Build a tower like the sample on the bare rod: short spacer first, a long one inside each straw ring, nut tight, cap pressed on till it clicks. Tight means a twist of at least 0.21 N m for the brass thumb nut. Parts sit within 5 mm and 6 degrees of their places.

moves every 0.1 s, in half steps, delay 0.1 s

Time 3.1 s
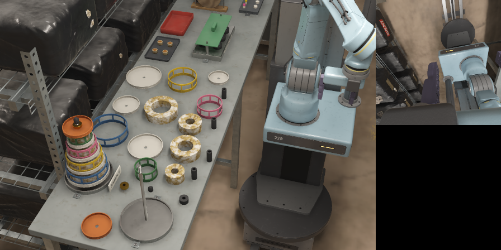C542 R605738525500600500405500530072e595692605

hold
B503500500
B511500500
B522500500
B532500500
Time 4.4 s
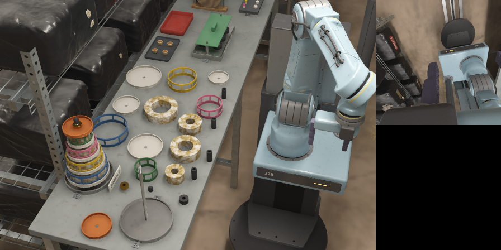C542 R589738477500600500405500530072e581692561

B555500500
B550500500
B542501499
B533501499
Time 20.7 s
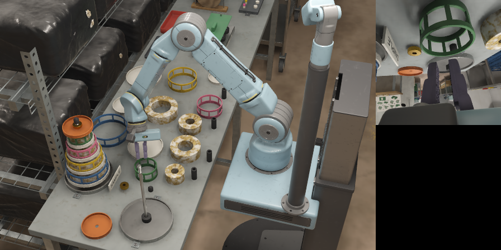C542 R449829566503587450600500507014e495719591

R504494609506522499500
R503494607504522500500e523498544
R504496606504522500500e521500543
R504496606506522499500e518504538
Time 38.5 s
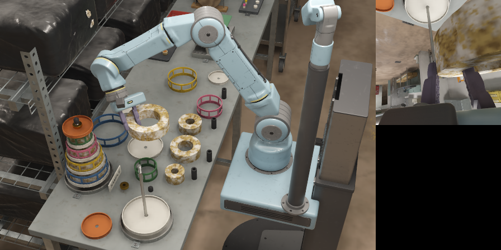C542 R447775541527582449589499546029e509706575

R482474403498522501500
R483484400500522500500
R484498402500520500500
R483510409500520500500
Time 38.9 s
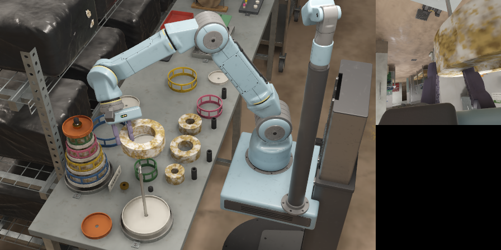C542 R443770519518582445595500531029e510704566

R488516430500514500500
R492516455500508500500
R496510480
hold
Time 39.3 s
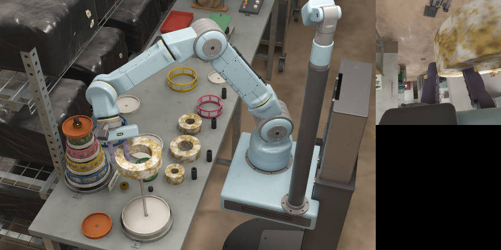C542 R441773505512582444598500522029e508706559

hold
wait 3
R499500503
R499500503499500498500
hold
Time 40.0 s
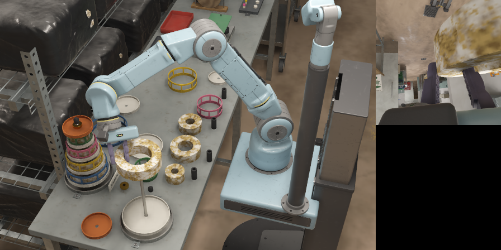C542 R441773505512582444598500522029e507706559

hold
hold
R500518500
R499540503
R499564503
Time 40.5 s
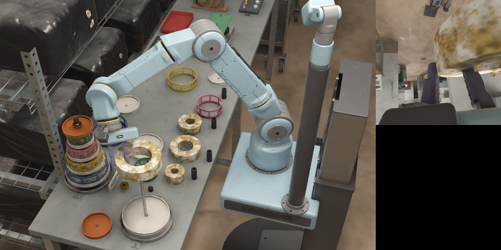C542 R441776505513581443598500522029e507707559

R501576502
R501586502
R501588502
R501590502
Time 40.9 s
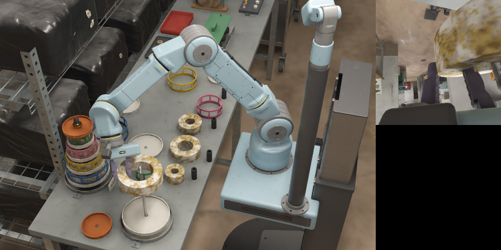C542 R440793506513581443598500522029e501711559

R502588499e458534506
R502588499
R500588500
R499586498
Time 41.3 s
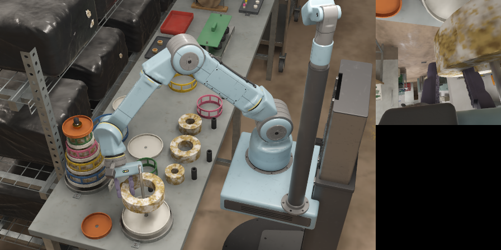C542 R440813505513581443598500522029e492718559

R502582499
R503568501
R501552502
R500534500
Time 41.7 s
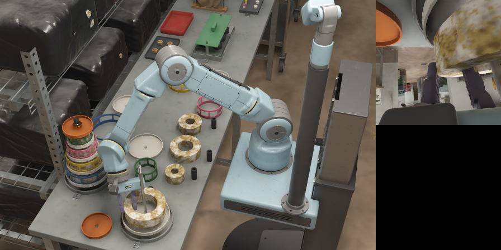C542 R441830505513581443598500522029e483728559

R500520500
R500510500
hold
hold
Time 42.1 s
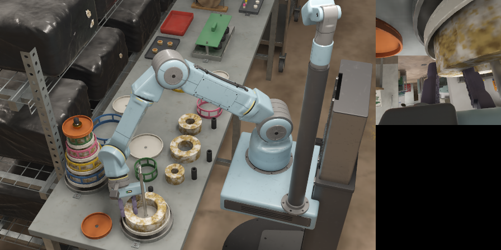C542 R440834505513581443598500522029e480731559

hold
hold
R498500501500500500510
R497500499500500500505
hold
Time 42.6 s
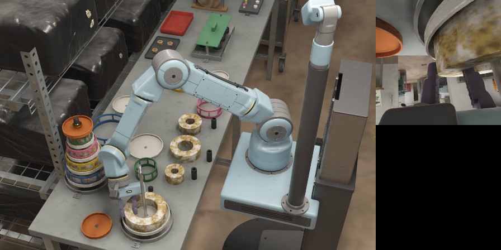C542 R440834505513581443598500522031e480731559

hold
hold
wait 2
R500482500
R501464502
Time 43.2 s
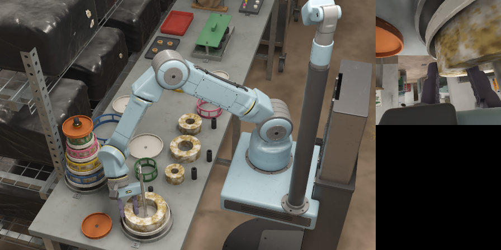C542 R440834505513581443598500522034e480732559

R500460504
R502466512
R507476535
R515484558500498500497
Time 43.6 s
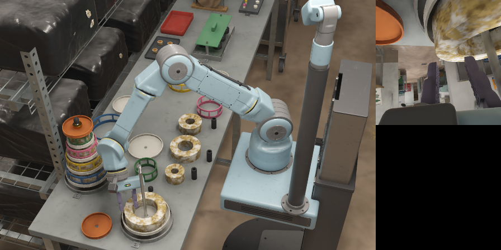C542 R440827506513581443598500522034e484726560

R523488578500496500500
R531490592500494500500
R536492598500494500500
R537494596500494500500
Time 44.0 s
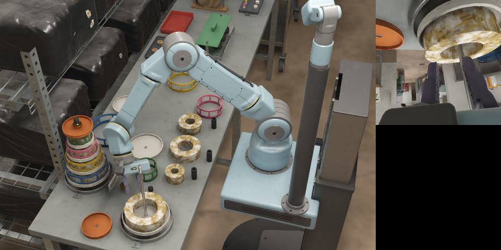C542 R445824522514581444597500524031e489721569

R542496596500494500500
R543498595500494500500
R546498591501494497500
R549498592502494499500
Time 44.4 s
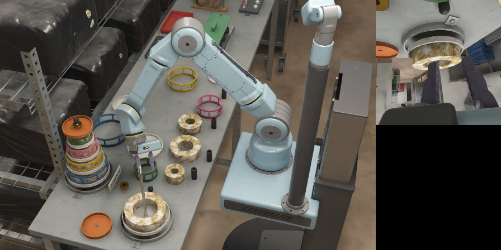C542 R454823544516581444596501529031e495717581

R551500591500494500500
R552500590500494500500
R554500589502494499500
R556500588502492499500
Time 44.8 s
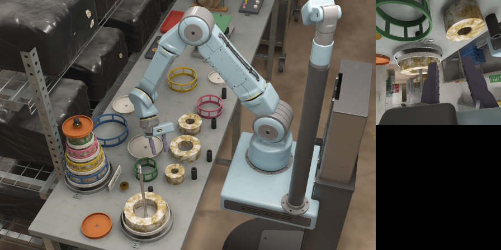C542 R465822564519581445594501533031e502714591

R557502585500492500500
R560502584500494500500
R562502583502494499500
R562504583501494497500
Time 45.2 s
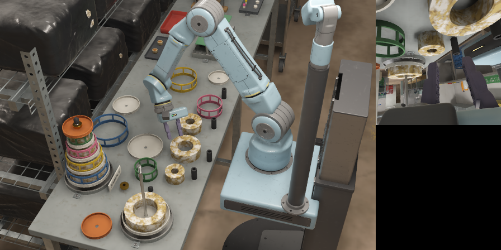C542 R478823583521582446593501538031e509712600

R564506582500494500500
R566508578500494500500e532502544
R566508578502494499500
R565512579502494499500
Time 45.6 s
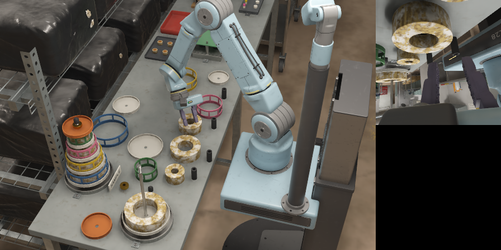C542 R493824601524582447591500542031e515711609

R565514576500494500500
R561516572500494500500
R547518559
R531516540
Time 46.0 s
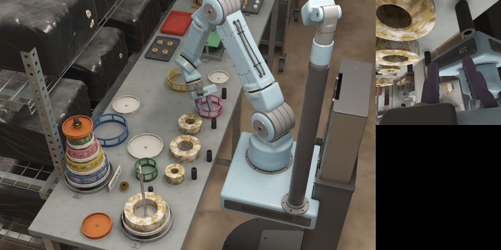C542 R507827618526582449589500546031e521713617

R516508521
hold
hold
hold
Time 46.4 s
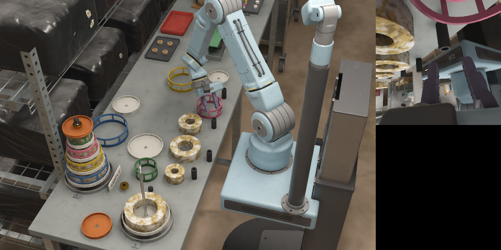C542 R511829623526582449589500546031e522715621

hold
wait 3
R499500498
hold
hold
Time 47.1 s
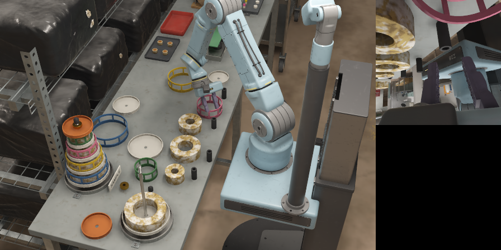C542 R511829623526582449589500546031e522715621

hold
R508510485
R516522471
R514528475
R507530487
